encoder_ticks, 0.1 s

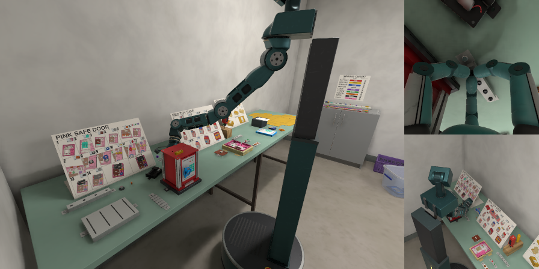R joints -26 37 39 41 -72 89, 494 274 11, 1 0 -100, 26 -97 1, 9, tips 0 -12 136, 11 6 136, -11 6 136. Torso joints 757. Base. Camera -67 1010 559, 44 -83 -35, -88 -47 1
1756,2471,2486,2517,1227,3055,9,0,-12,136,11,6,136,-11,6,136,757,0,0,2048

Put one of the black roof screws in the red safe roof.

1756,2471,2483,2517,1229,3053,0,0,-5,132,2,1,129,-2,1,130,757,0,0,2048
